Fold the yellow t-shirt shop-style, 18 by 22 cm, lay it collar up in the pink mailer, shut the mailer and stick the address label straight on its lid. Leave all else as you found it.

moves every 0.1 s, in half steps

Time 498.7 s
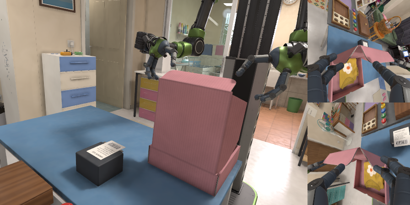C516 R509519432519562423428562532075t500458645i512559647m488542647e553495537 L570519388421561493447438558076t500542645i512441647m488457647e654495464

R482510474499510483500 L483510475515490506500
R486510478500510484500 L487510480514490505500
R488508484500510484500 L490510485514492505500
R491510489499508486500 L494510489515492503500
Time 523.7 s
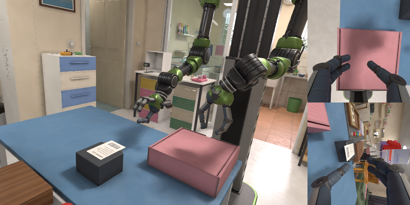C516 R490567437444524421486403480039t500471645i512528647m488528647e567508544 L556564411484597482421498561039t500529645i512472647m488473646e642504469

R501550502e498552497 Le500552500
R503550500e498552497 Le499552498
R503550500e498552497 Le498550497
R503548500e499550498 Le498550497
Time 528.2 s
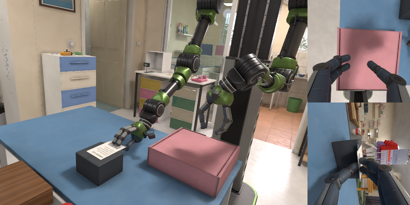C516 R473590415442512419493401490000t500492646i512509647m488508647e547517517 L556564411484597482421498561039t500529645i512472647m488473646e641524469

Rt500506496i500494497m500495497
Rt500507497i500494498
Rm500495498
Ri500494498
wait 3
R501496502
R501494502502500499500
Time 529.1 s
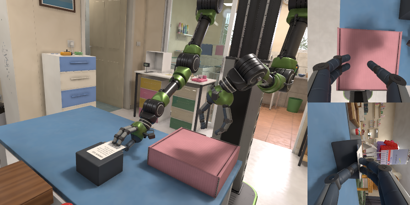C516 R473590415442512419493401490000t500494645i512508647m488508646e547517517 L556564411484597482421498561039t500529645i512472647m488473646e641524469

R501490502503500498500
R502486503505500496500
R504484505506500495500
R504484505508500494500
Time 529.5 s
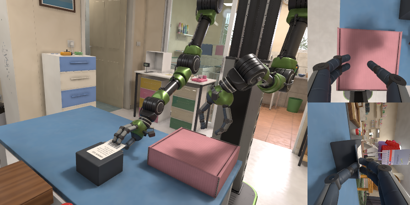C516 R473588415442515420491401488000t500494645i512507647m488507646e548518518 L556564411484597483421498561039t500529645i512472647m488473646e641524469

R505484506508500494500
R506484508508500497500
R506482508506500498500
R505484506505500496500
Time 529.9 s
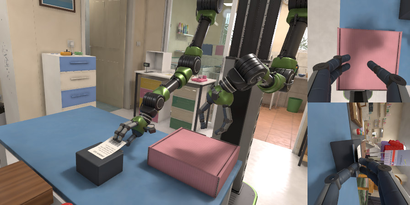C516 R474586416443521421488402483000t500494645i512507647m488508646e550520521 L556564411484597482421498561039t500529645i512472647m488473646e641524469

R505484506505500496500
R505484506505500496500
R505486506505500496500
R506486508505500496500
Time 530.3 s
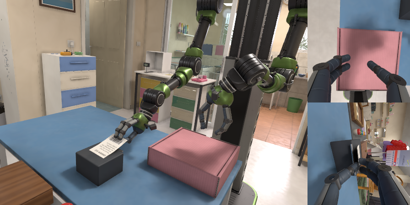C516 R474584417444524421486403480000t500494645i512507647m488508646e551521523 L556564411484597483421498561039t500529645i512472647m488473646e641524469

R505486506
R505488506503500498500
hold
hold
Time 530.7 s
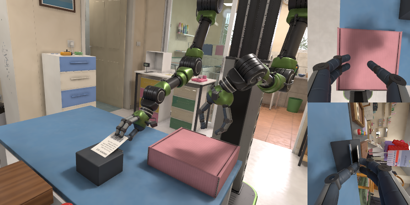C516 R475582418444527422484404478000t500494645i512507647m488508646e552521524 L556564411484597482421498561039t500529645i512472647m488473646e641524469

hold
R504488502 L503498498
R507478505 L508498494503498500500
R508466507 L511496489506498501500
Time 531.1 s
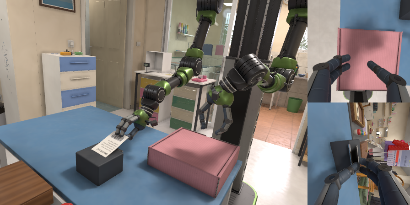C516 R475580418444527422484404478000t500494645i512507647m488508646e553522525 L556564410484597483421498561039t500529645i512472647m488473646e641524468

R512462509 L516494485507498499500
R515456509 L518492481507500499500
R519452511 L518492478507500499500
R524448514 L519494475509498498500
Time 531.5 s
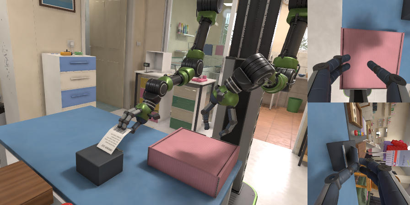C516 R478573419444528422484404478000t500494645i512507647m488508646e556523528 L559564407484598487421495561039t500529645i512472647m488473646e641523466

R531448517 L518494478509498498500
R538454519 L520494477509498498500
R543460519 L520494477509500498500
R552468520 L520494477509498498500
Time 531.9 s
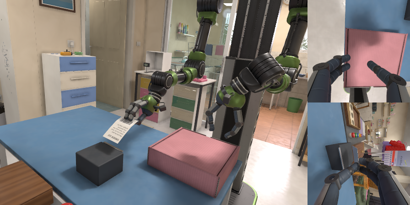C516 R483565422444528422484404478000t500494645i512507647m488508646e560526534 L562563403485599492420493559039t500529645i512472647m488473646e640522462

R562476520t500505498i500493497 L518494478509498498500
R574480520 L518494478507498499500
R586482522 L517492479507500499500
R598484522 L513494485
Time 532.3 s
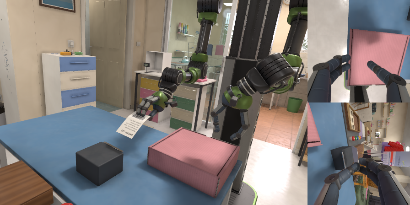C516 R495562426444528422484404477000t500494645i512507647m488508646e566528541 L565562399486599497419490558039t500529645i512472647m488473646e640520458

R604486520 L511496489504500499500
R609488519
R608490517
R604492515 L501498502
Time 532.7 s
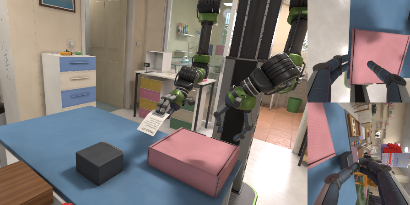C516 R514559429444528422484404478000t500494645i512507647m488508646e572528550 L566562397486599499419489558039t500529645i512472647m488473646e639519457

R600494513
R593496511
R587500511
R580500508
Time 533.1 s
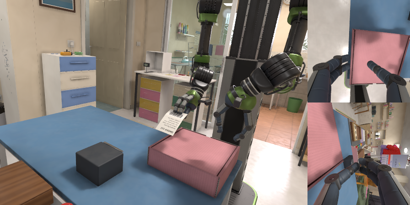C516 R531559431444527422484404478000t500494645i512507647m488508646e574529556 L566562398486599499419489558039t500529645i512472647m488473646e639519457

R577500508
R575500508
R571502506
R564502503
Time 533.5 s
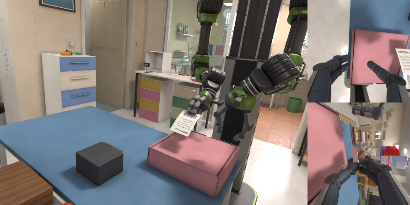C516 R544559432444527422484404478000t500494645i512507647m488508646e573528558 L566562398486599499419489558039t500529645i512472647m488473646e639519457

R557504501
R550504502
R541504501
R534502501
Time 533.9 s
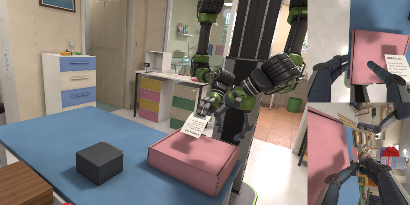C516 R553560432444527422484404478000t500494645i512507647m488508646e573528558 L566562397486599499419489558039t500529645i512472647m488473646e639519457

R527502502
R517502502
hold
hold
